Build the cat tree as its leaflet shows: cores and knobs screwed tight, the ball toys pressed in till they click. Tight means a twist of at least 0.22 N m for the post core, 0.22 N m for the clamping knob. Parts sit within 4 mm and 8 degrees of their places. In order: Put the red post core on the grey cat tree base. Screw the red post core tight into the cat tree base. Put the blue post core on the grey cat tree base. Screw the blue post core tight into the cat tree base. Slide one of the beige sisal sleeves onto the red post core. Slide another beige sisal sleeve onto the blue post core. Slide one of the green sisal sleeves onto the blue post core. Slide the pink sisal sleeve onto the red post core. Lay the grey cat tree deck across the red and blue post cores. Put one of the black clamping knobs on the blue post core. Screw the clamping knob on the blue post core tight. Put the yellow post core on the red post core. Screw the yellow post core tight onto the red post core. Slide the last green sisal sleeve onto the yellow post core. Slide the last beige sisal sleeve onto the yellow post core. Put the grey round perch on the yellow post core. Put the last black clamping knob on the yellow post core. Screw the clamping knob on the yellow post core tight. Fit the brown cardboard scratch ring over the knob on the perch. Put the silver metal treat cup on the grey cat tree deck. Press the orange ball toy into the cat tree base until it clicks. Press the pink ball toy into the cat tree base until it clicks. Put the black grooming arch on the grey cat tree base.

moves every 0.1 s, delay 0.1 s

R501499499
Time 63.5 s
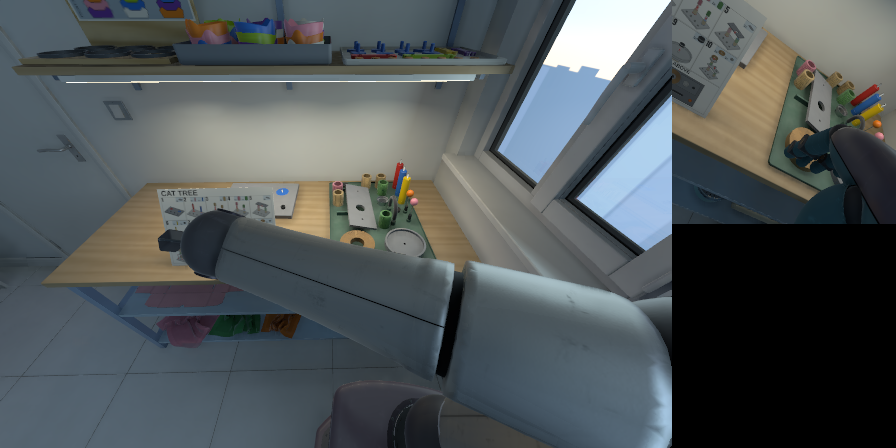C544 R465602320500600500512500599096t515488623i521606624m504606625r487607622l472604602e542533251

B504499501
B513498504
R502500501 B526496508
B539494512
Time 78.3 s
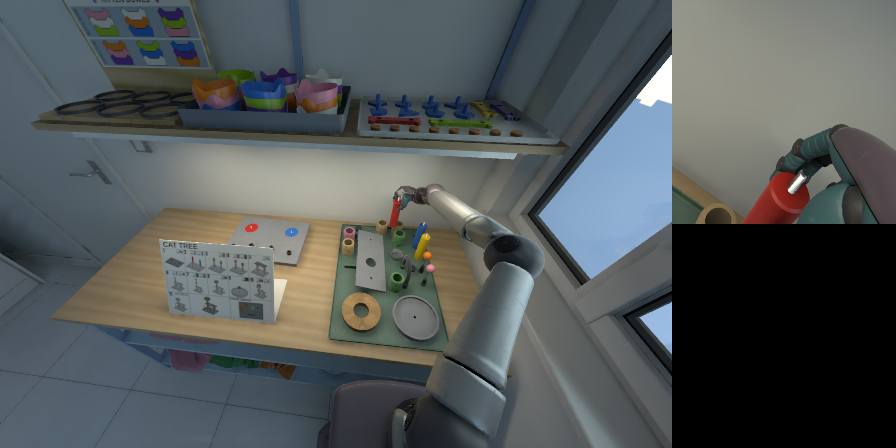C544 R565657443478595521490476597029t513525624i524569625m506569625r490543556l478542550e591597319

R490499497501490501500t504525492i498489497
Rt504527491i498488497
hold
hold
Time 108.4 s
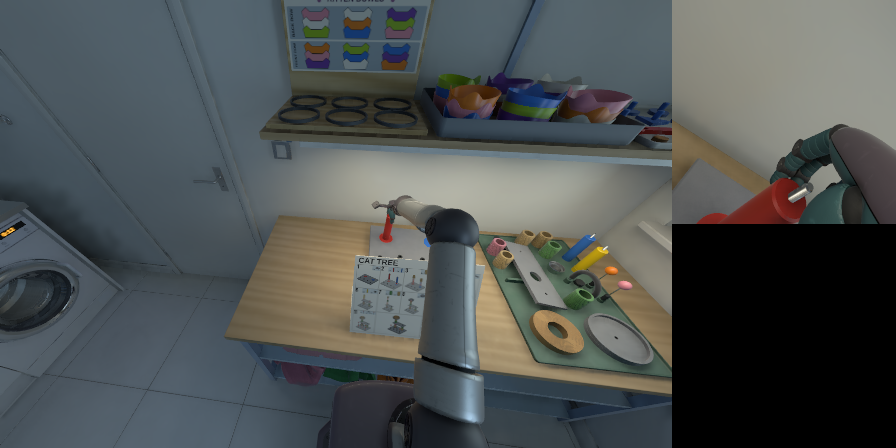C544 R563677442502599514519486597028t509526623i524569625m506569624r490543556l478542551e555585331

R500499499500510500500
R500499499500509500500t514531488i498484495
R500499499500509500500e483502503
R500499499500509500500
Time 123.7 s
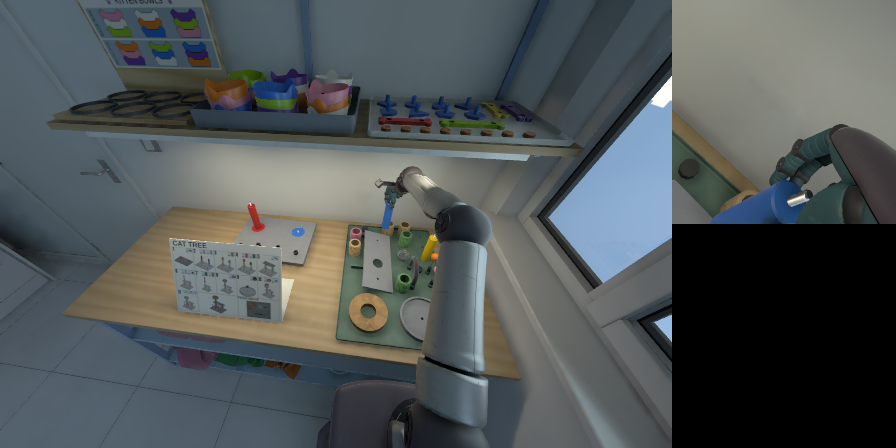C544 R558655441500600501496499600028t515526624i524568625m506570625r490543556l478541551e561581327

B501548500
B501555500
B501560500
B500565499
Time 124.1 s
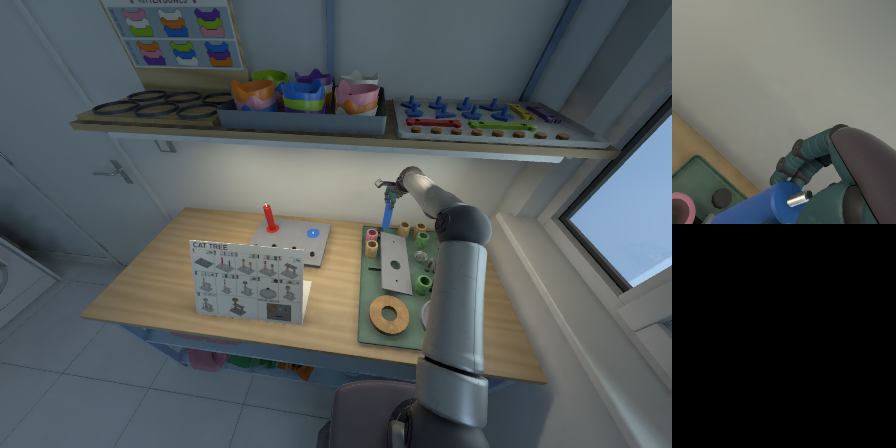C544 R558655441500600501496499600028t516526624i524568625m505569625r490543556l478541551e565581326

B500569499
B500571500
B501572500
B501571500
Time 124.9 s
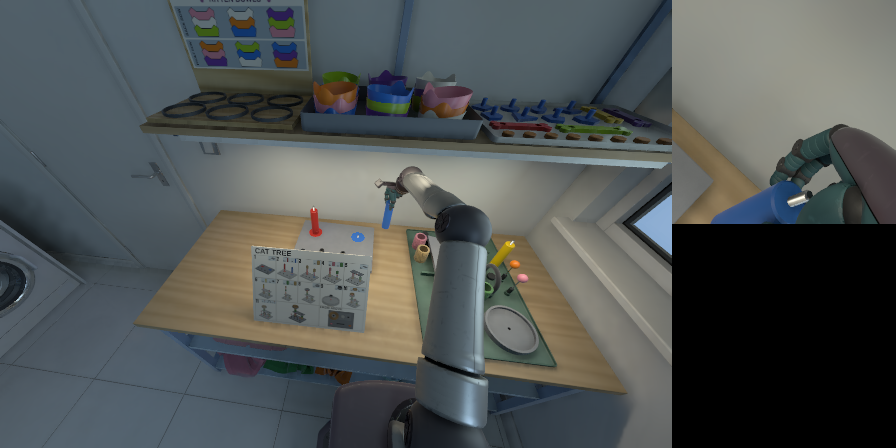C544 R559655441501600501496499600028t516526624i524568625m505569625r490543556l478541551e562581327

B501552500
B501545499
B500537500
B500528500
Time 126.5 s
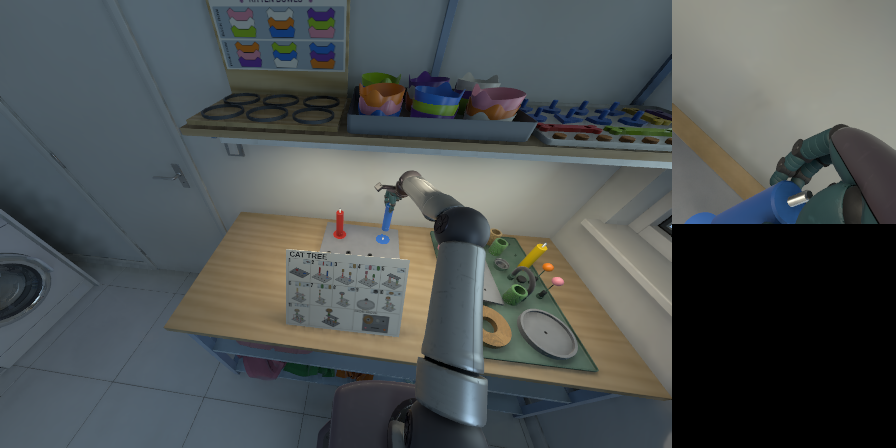C544 R559662441500600501496499600028t516526624i524568625m506569625r490543556l478541551e563584328

R501529499
R501518499t502527491i498487496m499486495
Rt502525492i498488497
hold
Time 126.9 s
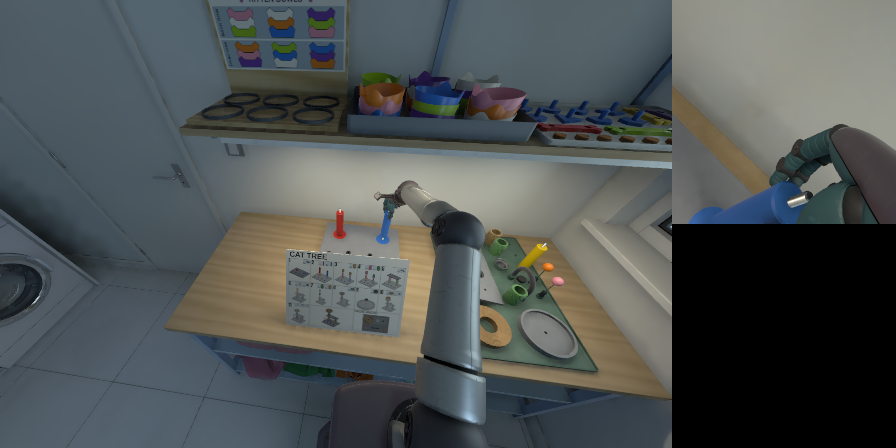C544 R559670441500600501496499600028t514526624i524568625m507570625r490543556l478541551e563587329

Rt502523493i498489497m500487496
hold
Rt502522493m500488496
R500500498
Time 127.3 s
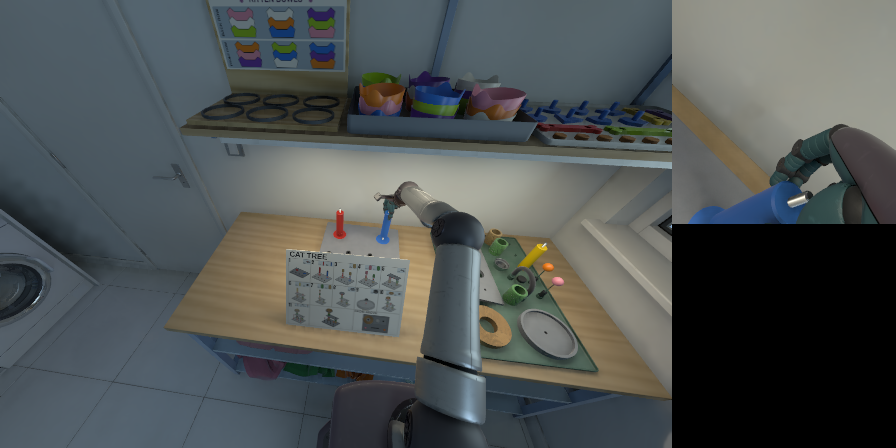C544 R559670441500600501496499600029t514526624i524568625m507570626r490543556l478541551e563588330

R498501496t503522493
R497503493t503524493m499487495
R497503493t503525492i498488497
R498501495
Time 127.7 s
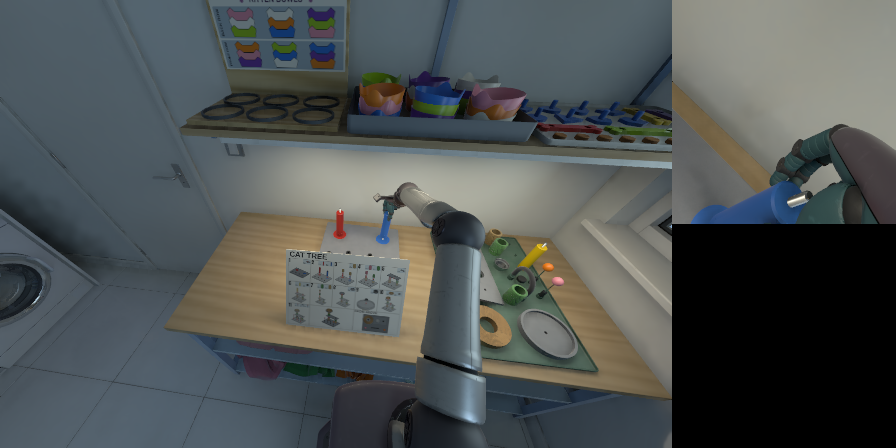C544 R558671440500600501495499600028t515526624i524568625m507569625r490543556l478541551e563587329

hold
hold
hold
R500499499
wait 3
R500501499
R500503499
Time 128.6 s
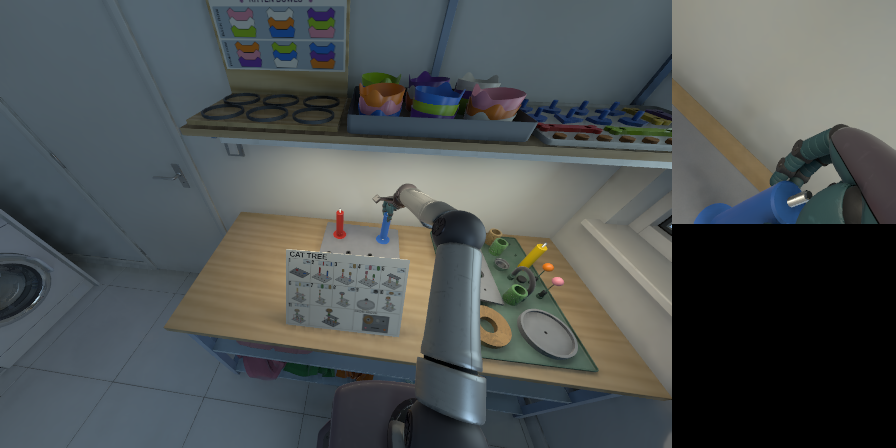C544 R558672440500600501496499600028t515526624i524568625m507569625r490543556l478541551e563587329

R500504499
R500505499
hold
hold
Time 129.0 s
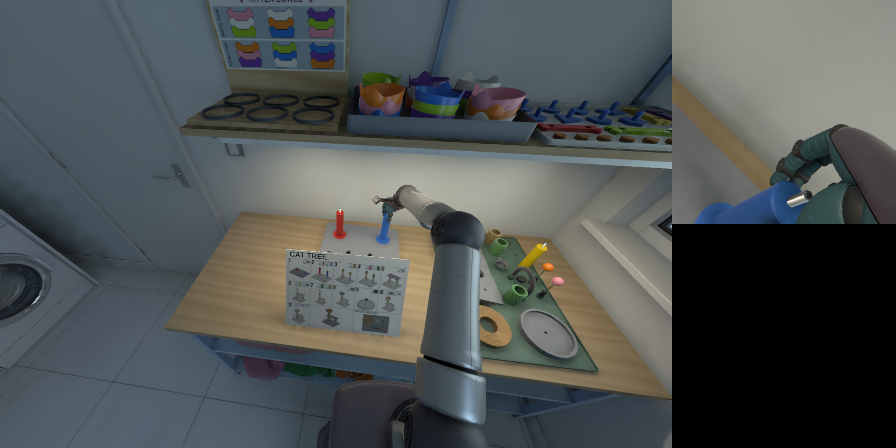C544 R558673440500600501496499600028t515526624i524568625m507569625r490543556l478541551e563588330

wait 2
R501502499
R501504499501502500500
R501504500500510500500
R502502500500520500500
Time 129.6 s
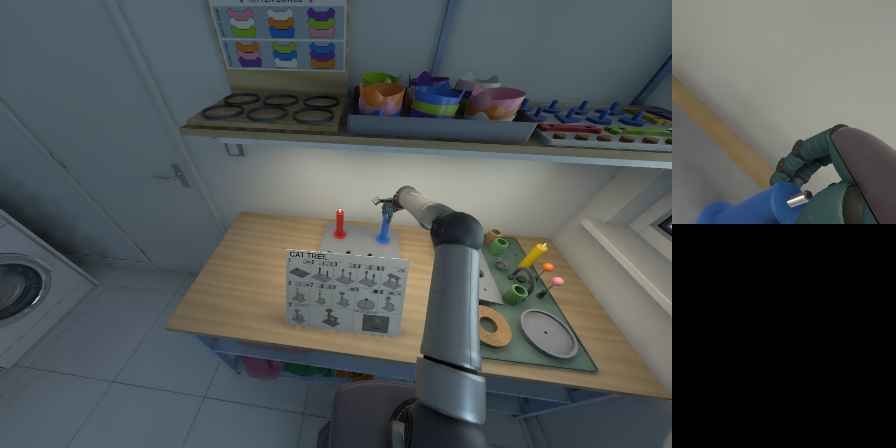C544 R558675440500600501497499600028t515526624i524568625m507569625r490543556l478541551e562588330

R502500500499533500500
R502500500500543500500
R501500500500548500500
R501499500501547499500t502519495i498490498m500490497
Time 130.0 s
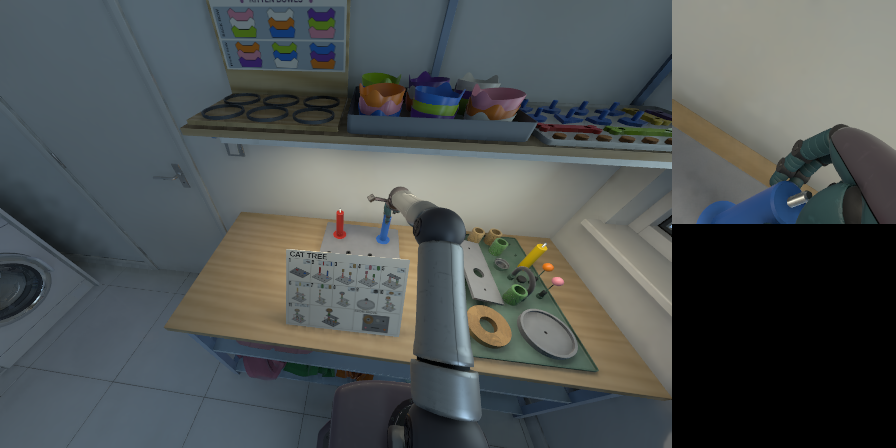C544 R558675440500600500530500595028t515525624i524568625m507569625r490543556l478541551e546587333

R501499499501538499500t501507499i499497499m500497499
R501499499501527499500t500499500i500501500m500501500
Rt500497500i500504500m500503500
R503498497t500496500i500506500m500505500
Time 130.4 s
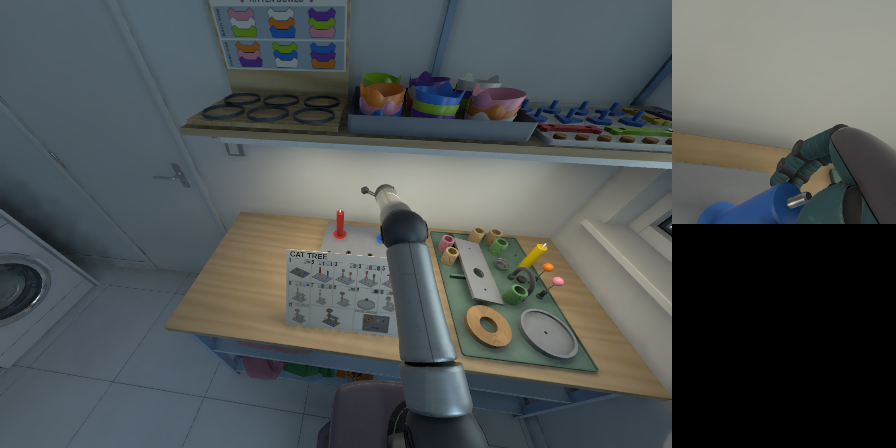C544 R559675440500600501565499576032t515523625i524569625m507570625r490543556l478541551e535591334

R509496491t500493499i500508500m500507500r500498504l500499501
R517494486i500505500m500504500l500498505
R522493493500495500500t500497500i500502500r500498507l500499504
R520495504500490500500r500500504l500499503
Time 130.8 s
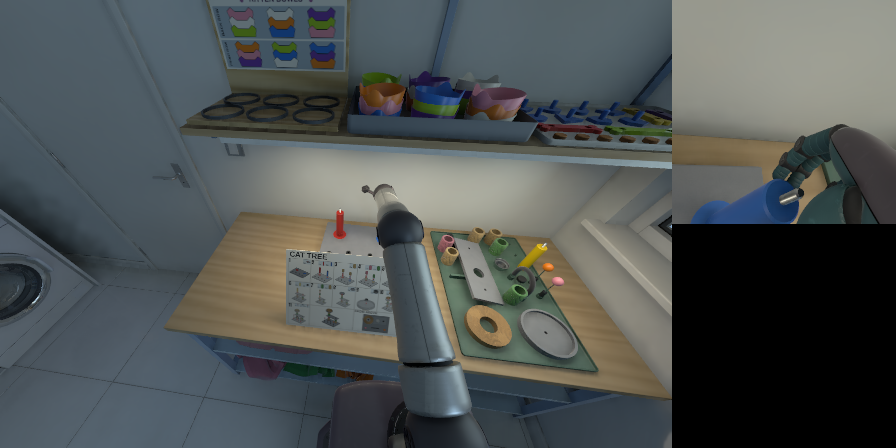C544 R561674438501600501567499574045t515516624i524576625m507576625r490541559l478540554e535588333

R506498516500485500500t500501500r500500504l500500502
R489499521500483500500
R475499521500482500500r500500502l501500502
R467499518500482500500t503503500r500500502
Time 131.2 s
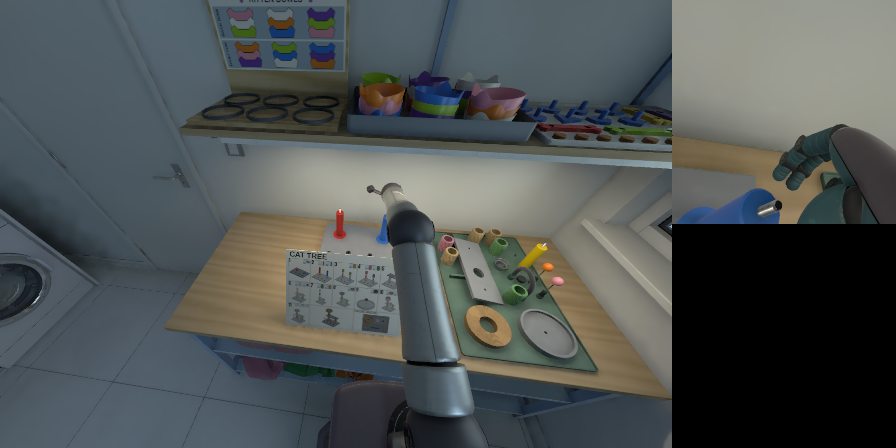C544 R563674442501600500555500583048t510513624i524576625m507576625r490541564l478540557e541591335

R465499508501482500500t508507501l500500502
R469499495501482500500t510512501r500499501l500500502
R481499478501482500500
R494498469500482501500t500501500
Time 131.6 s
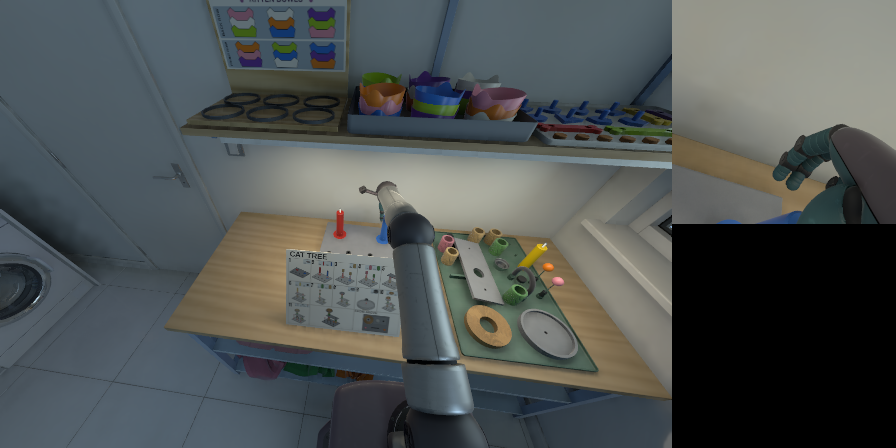C544 R554674445501600500540499592045t516517625i524576625m507576625r490541566l478540559e541592334

R511500469500482501500t498498500
R525501477500482501500
R535502485500482500500r499500500
R542502492499482500500m498495500
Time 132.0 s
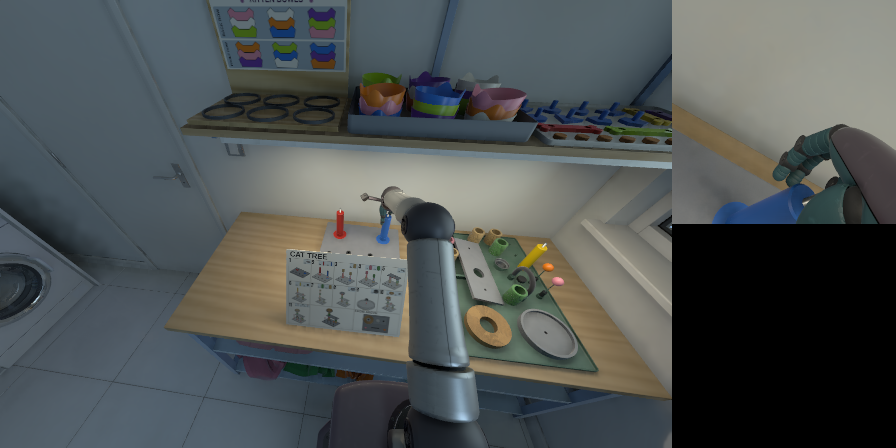C544 R555673437500600501519499598047t515518625i524576625m508582626r490540566l478539560e552581329

R538501503499482500500m498491499
R530501514499483500500i499494500m498492499
R515500523500488500500i499492500m500499500
R499499526i499497500r501500500
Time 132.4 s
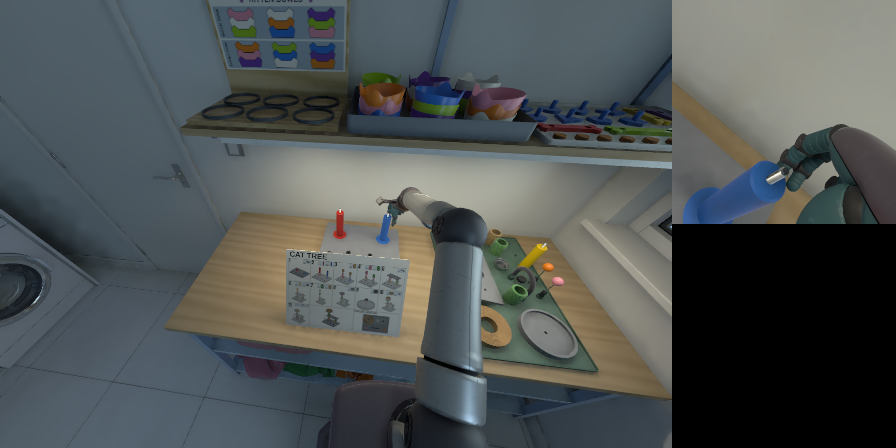C544 R565673439501600500500500600044t515517625i524577626m506574625r490540566l478539560e565589330

R483499518i499500500m501502500
R472499509i500501500
R466499501
R463499497
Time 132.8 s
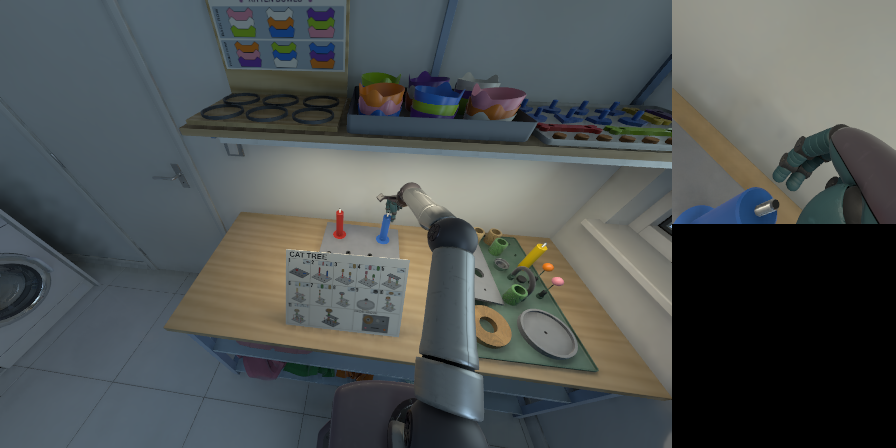C544 R561674444501600500496500600046t510515624i523576626m507576625r490540566l478539560e562594332

R464499490500500501500t507504500
R472499483t510510500e493479493
R489500475t507510499
R505499472t501502500
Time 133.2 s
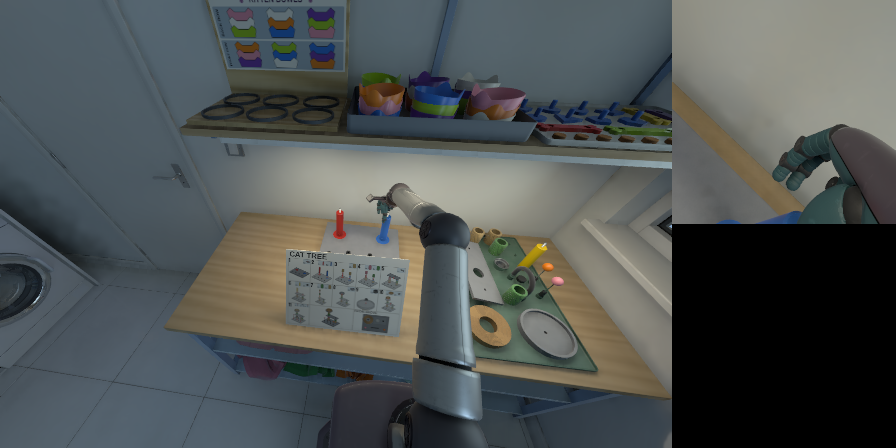C544 R551674442501600500496500600044t516517624i524576626m507576625r491540566l478540560e559587331

R520499478t498499500
R530501486r499500500
R536502494
R541502499
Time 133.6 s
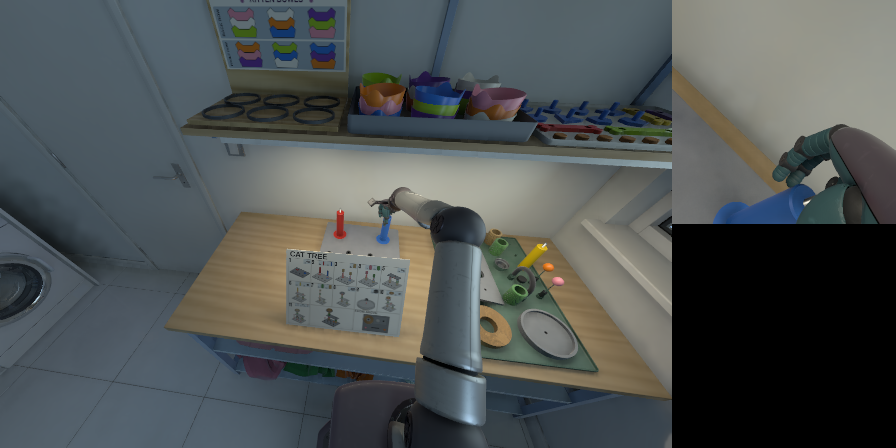C544 R556673436501600501495499600047t515518624i524576626m508583626r490540566l478540560e564584328

R537502507m498491499
R529501514m498491499
R512501522i498492499m499497500
R497499525m500501500
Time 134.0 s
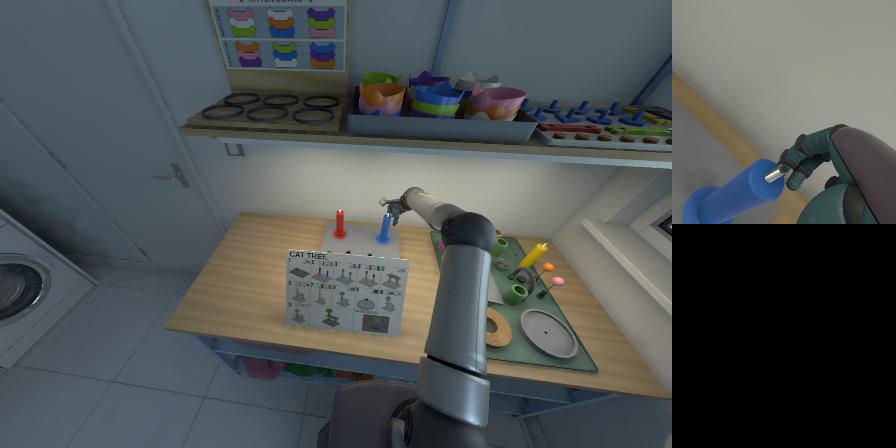C544 R566673439500600500496500600044t515518624i524577626m506575625r490540566l478539560e567590329

R481500518i500499500
R471499509i501501500
R466499502
R463499497i500501500
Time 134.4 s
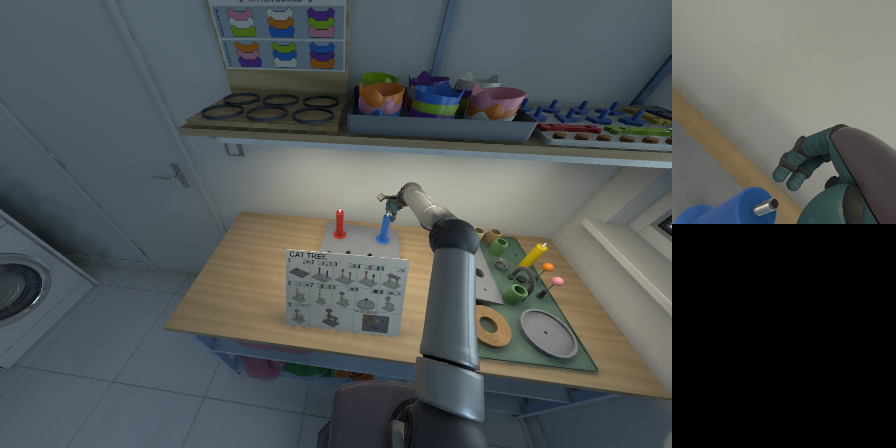C544 R561674444501600500496500600046t510515624i524576625m506576625r490540566l478539560e563594332

R464499490t508504500
R472499482t510510500
R489500475t506509500
R505499472t500502500
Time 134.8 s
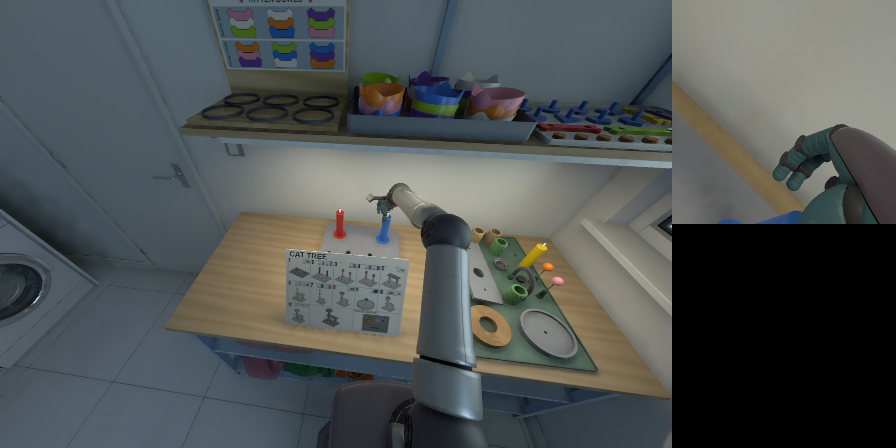C544 R551674441501600500496500600044t516517624i524576625m506576625r490540566l478539560e559587331

R521499478t498499500
R531501487r501500501
R536502494
R541502499
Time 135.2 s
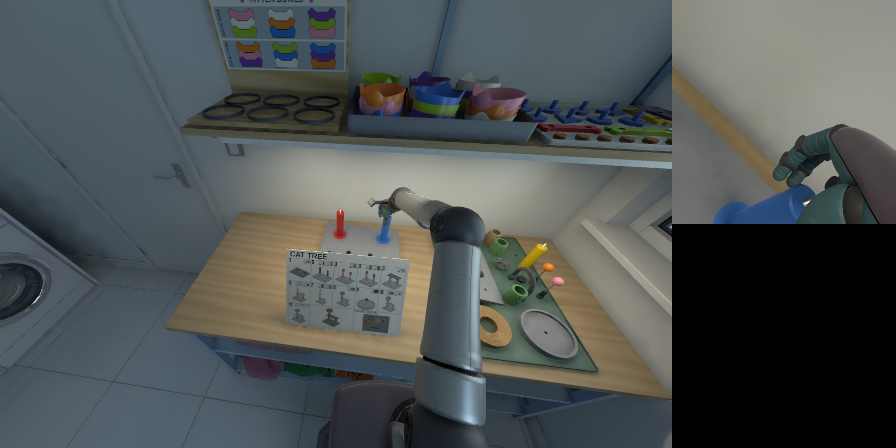C544 R556673436501600501495499600047t515518624i524576625m508583626r490540566l478539560e564584328

R536501506m499491499
R528501514i499494500m499491499
R512500522i498491500m500498500
R497500525i499497500m500501500
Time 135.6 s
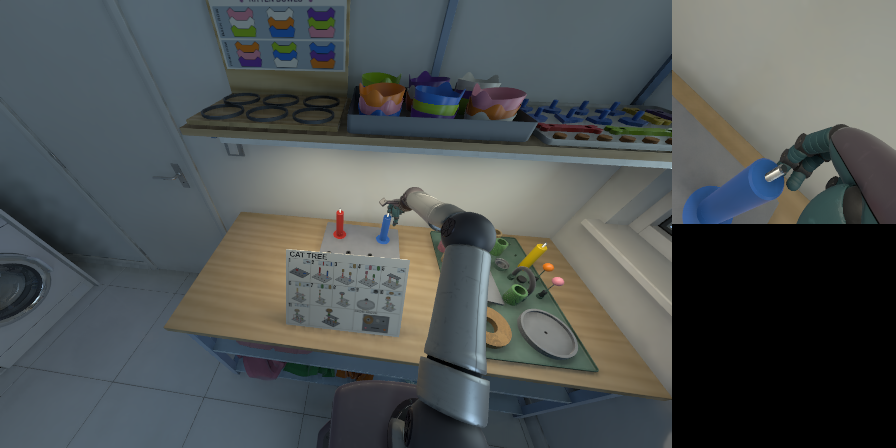C544 R565674439500600500496500600044t515517624i524577625m506574625r491540566l478540560e567590329

R482500518i500500499
R471500509i501501500
R466499502
R463499497
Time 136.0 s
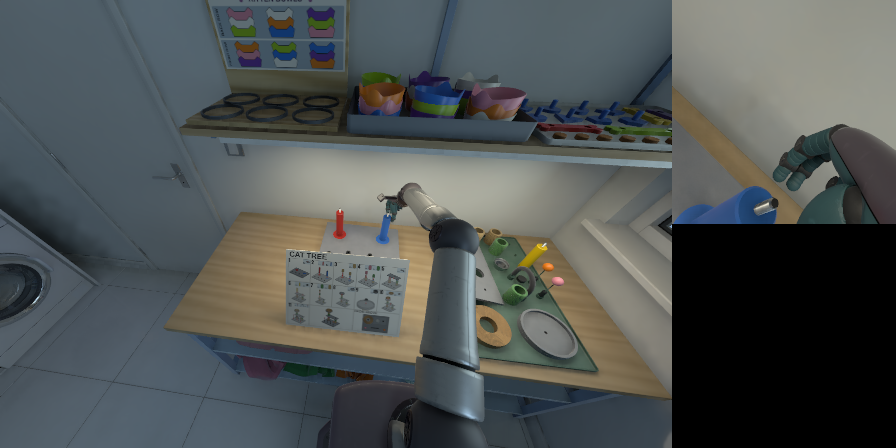C544 R561674444501600500496500600046t510515624i524576625m506576625r491540566l478540560e562594332

R464499490t508504501
R472499483t510510501
R489499475t506509500
R505499472t500502500
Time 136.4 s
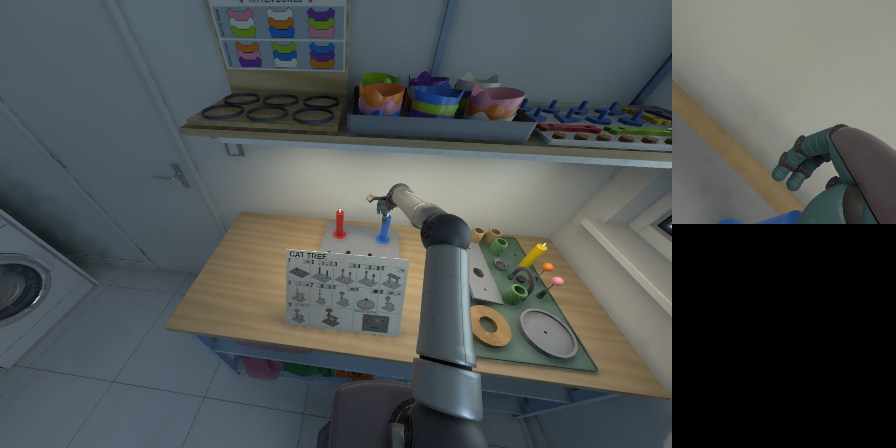C544 R551674442500600500496500600044t516517625i524576625m506576625r491540566l478540560e559588331

R521499477r499500500
R531501486t498498500
R536503494t499499500
R542502499
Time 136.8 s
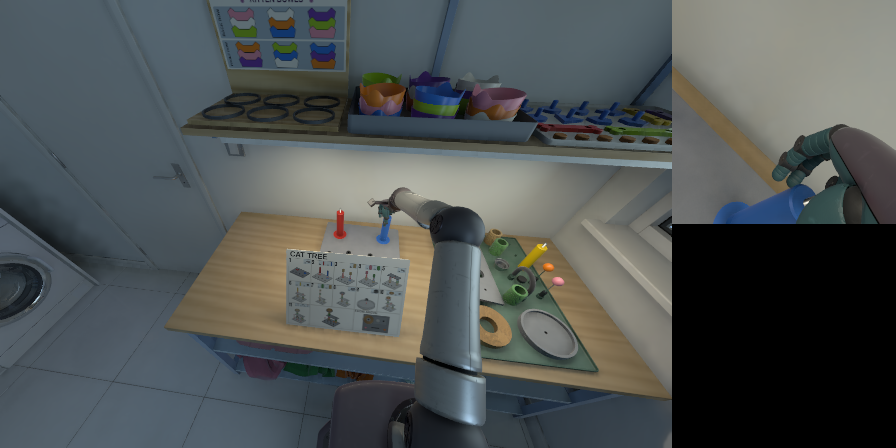C544 R556673436500600501495499600047t516518624i524576625m508583626r490540566l478540560e564584328

R537502507m498491499
R530501513i498494500m499491499
R517501514i497492499m500498500
Ri499497500
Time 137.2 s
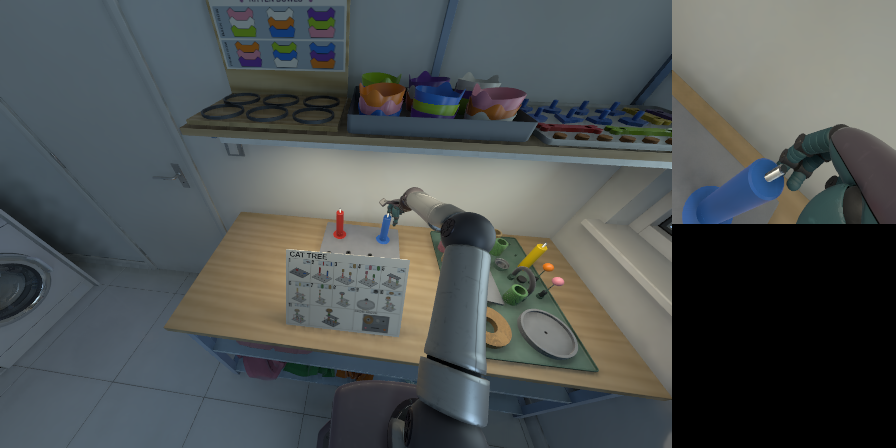C544 R566674439500600500496500600043t515517624i524577626m506575625r490540566l478540560e568590329

Ri500500499m500502500
Ri501501500
Rm500501500
hold
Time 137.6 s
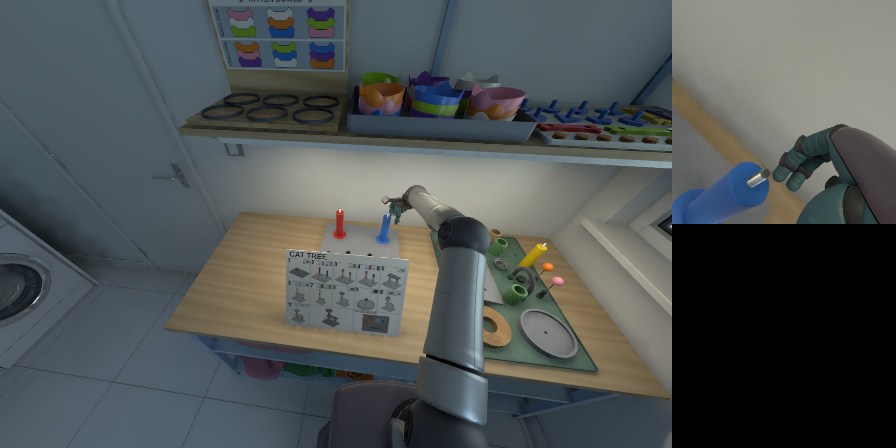C544 R567674441500600500496500600044t515517624i524576625m506576625r490540566l478540560e568591330

R500499500
R495498507
R489498514500499500500
R479499513
R471499507
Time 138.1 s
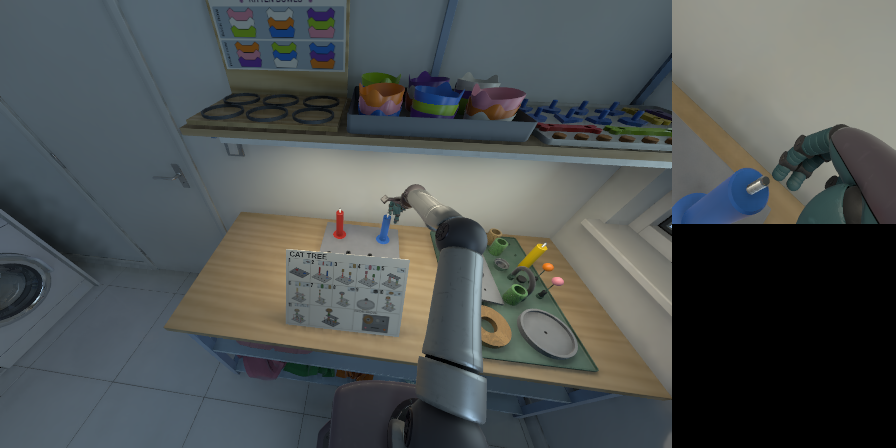C544 R565674443500600500495500600044t515517624i524576625m506576625r490540566l478540560e565595332

R465499501e484498504
R462499497
R464499490t508504500
R472499483t510509500
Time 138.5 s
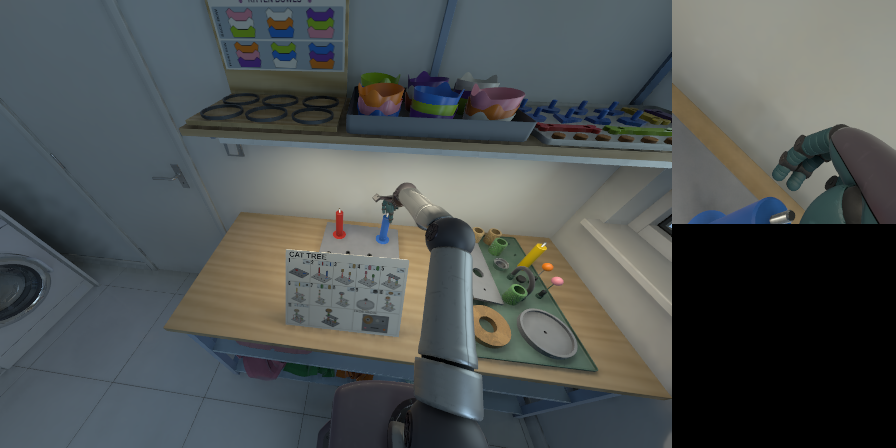C544 R555674444501600500495500600053t509509624i524576625m506576625r490540566l478540560e560593333

R490499475t506509499
R505499471t500502500
R520499478
R530501487t498498500r501500500
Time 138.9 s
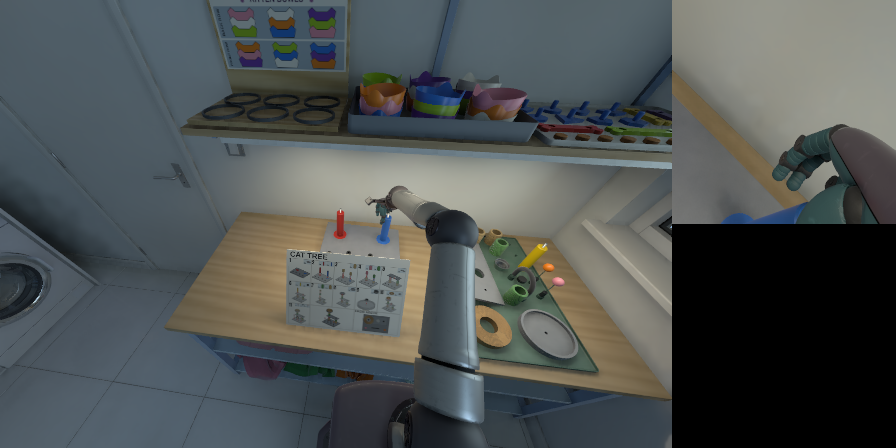C544 R552674437501600501495499600043t517519624i524576625m506576625r490541566l478540560e562584329

R536502495t499499500
R541502499
R536501507m499491499
R529501514i498494500m499491499
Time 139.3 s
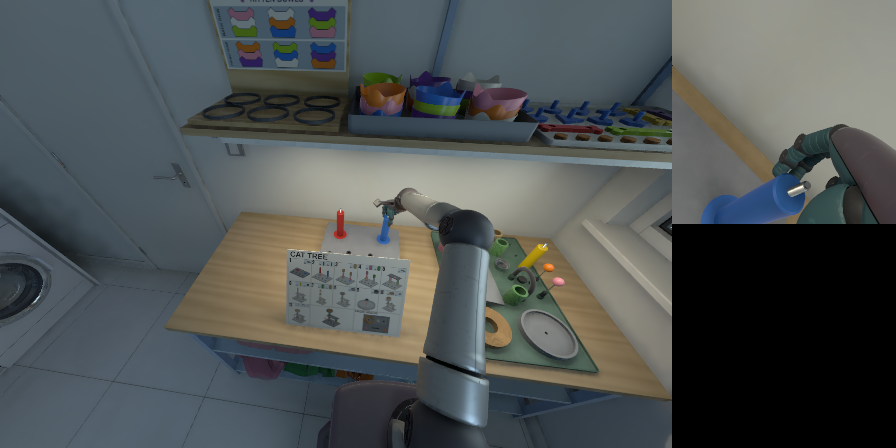C544 R560674436500600501494499600050t516517624i526581625m507582626r491541566l478540560e567585327

R512500521i497491500m500498500
R497500522i499497500m500501500r499500500
R482500516i500500499
R472499508i501501500
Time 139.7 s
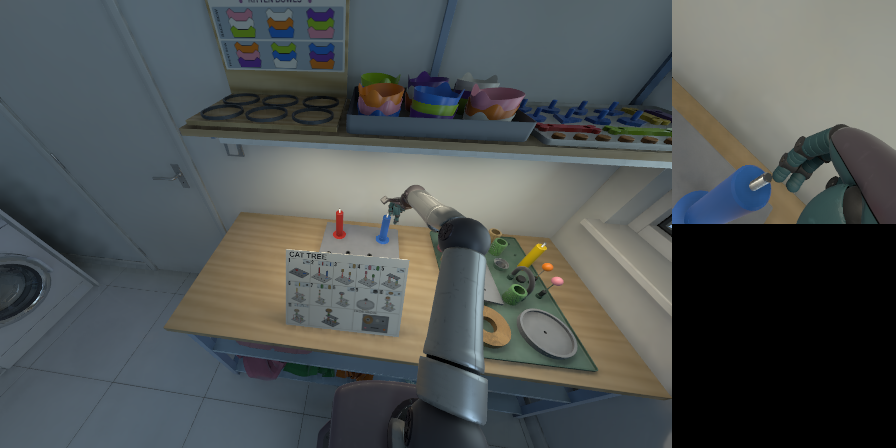C544 R565674442500600500495500600043t515517624i523575625m506575625r490540566l478540560e567593330

R466499501
R463499497
R465499491
R472499484t508508500
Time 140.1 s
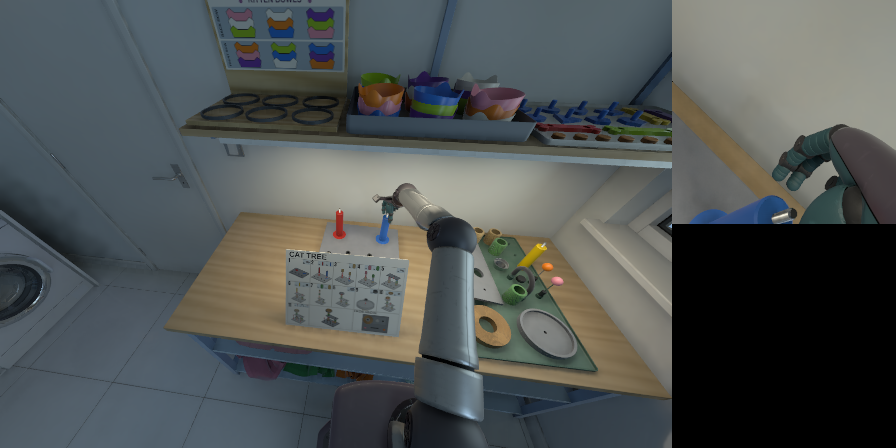C544 R555674443500600500495500600051t511511624i524576625m506576625r490540566l478540560e560592332

R490499478t504506500
R505499475t501502500
R520499480t499500500
R530501488
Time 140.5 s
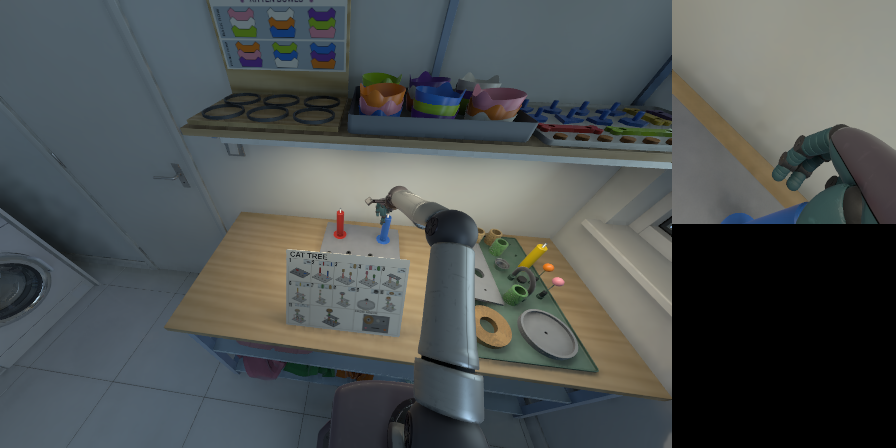C544 R552674438501600501495499600043t516518624i524576625m506576625r490541566l478540560e561584329

R536502495r501499500
R540502500m499496500
R536501506m499492499
R528501513m499493499
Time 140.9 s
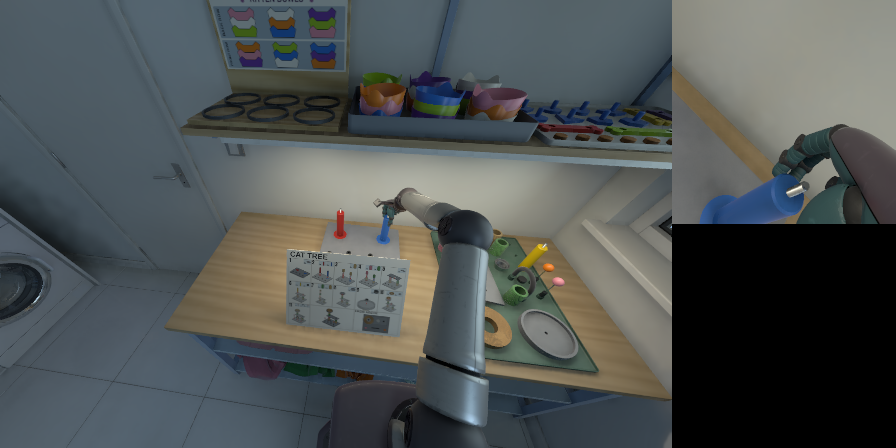C544 R561674437500600501495499600048t516518624i526582626m506579626r491540566l478540560e568587328

R512500519i498493499m500498500
R497500522m500501500
R482500516i499500500
R471499508i500501500
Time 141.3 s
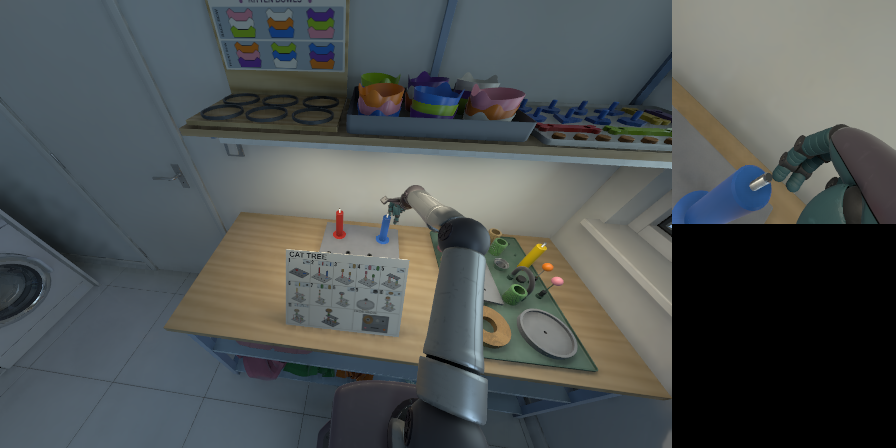C544 R565674443500600500495500600043t515518624i524575625m506576625r491540566l478540560e566595331

R465499501
R463498497
R465499491
R473499484t508508500
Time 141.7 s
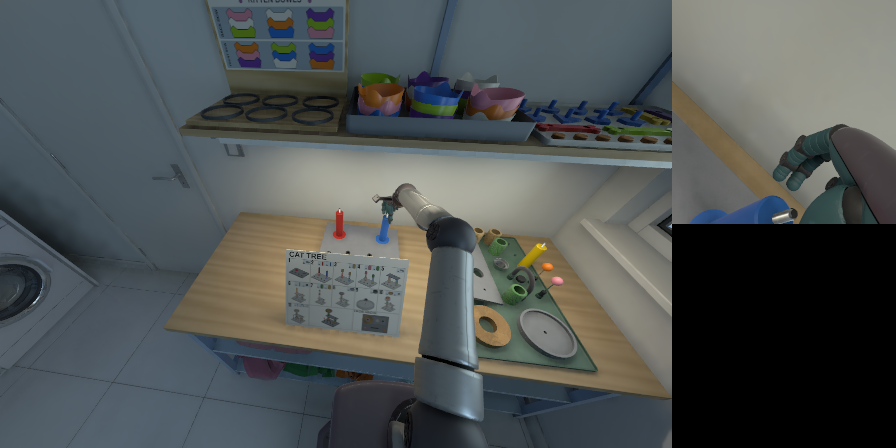C544 R557675444501600500495500600051t509510624i524576625m506576625r491540566l478540560e562593332

R490499477t504506500e503476490
R505499474t501501500
R519499480t499500500r499501500
R530501489
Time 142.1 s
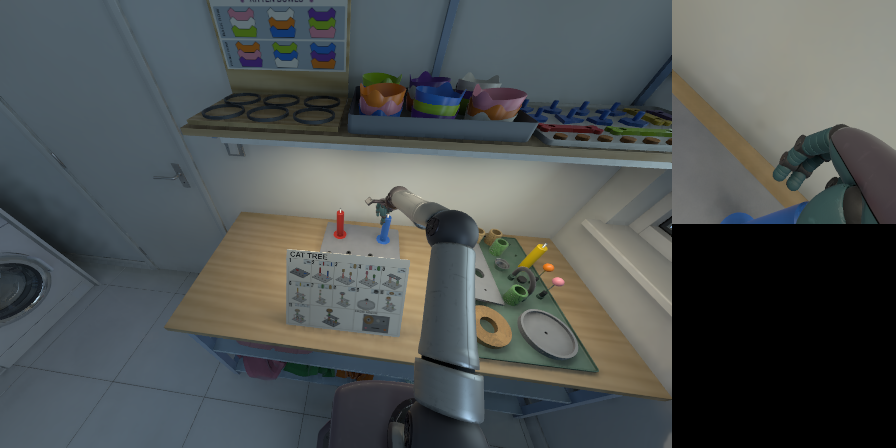C544 R552674438501600501495499600043t516518624i524576625m506576625r491540566l479540560e562585329

R536502496
R541502500m499496500
R536502506m498492499
R527501513i499495500m499493499
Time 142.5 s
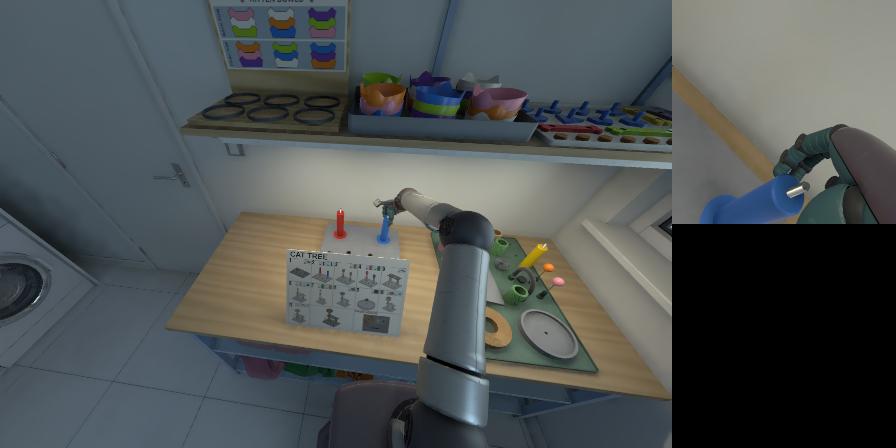C544 R561674437500600501495499600048t515518624i525582625m506578625r490540566l478540560e569587327

R512500519i499493500m500499500
R496499522
R482499516i500500501
R472499508i500501500m500501500
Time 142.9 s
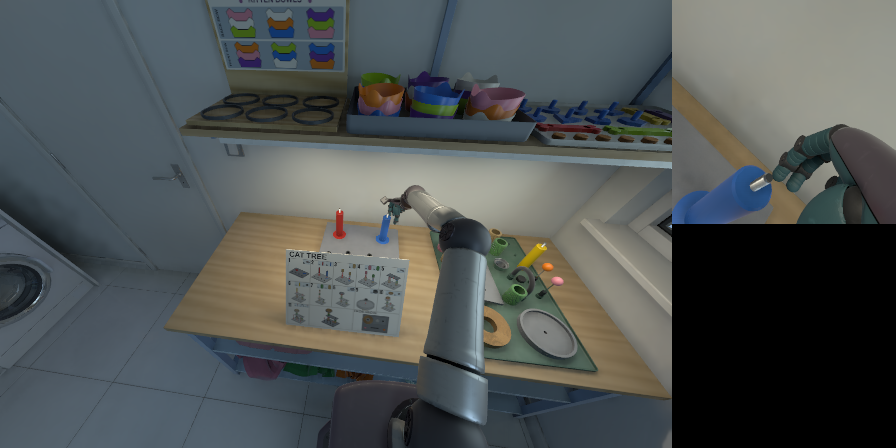C544 R565675443500600500495500600043t515518624i524575625m506575625r490540566l478540560e567595331

R466499501
R463499497
R465499491t506503501
R472499484t509508501
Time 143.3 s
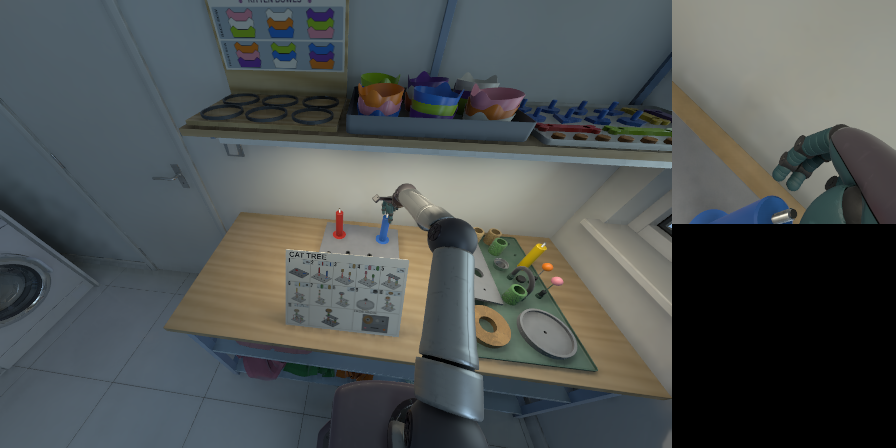C544 R557675444501600500495500600051t509510624i524576625m506576625r490541566l478540560e562594332

R489499478t505507500
R505499474t501502500
R520500480t498500500
R530501488t498499500r500499501
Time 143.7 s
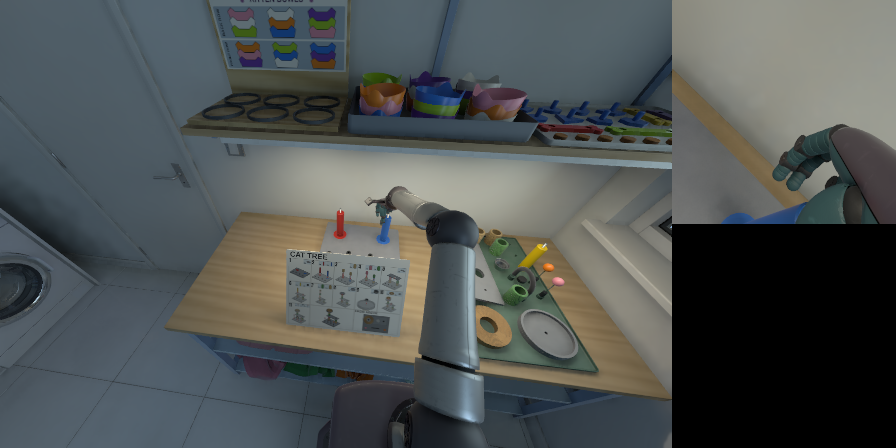C544 R552674438501600501495499600043t517518625i524576625m506576625r490541566l478540560e562585329

R536502495
R541502500
R536502506m499492499
R529501513i498495500m499493499
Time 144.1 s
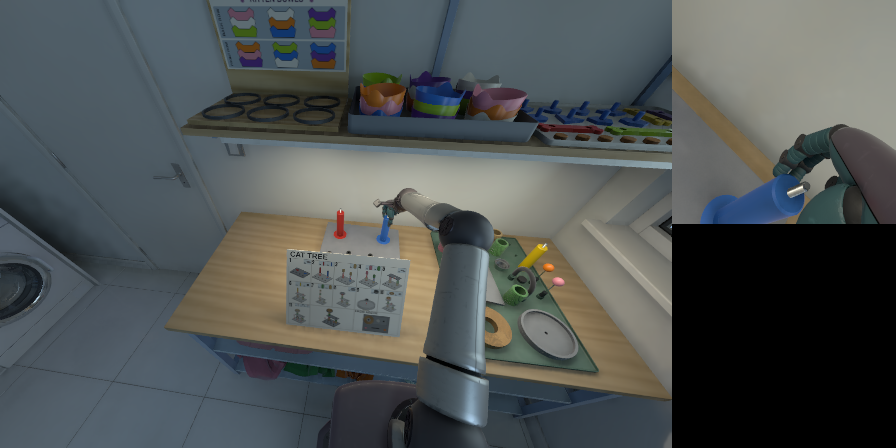C544 R561675437500600501494499600048t515518625i525582626m506579625r490540567l478540560e569587328

R513500519i498493500m500498500
R496499522m500501500
R481499516i500499500
R471499508i501501500
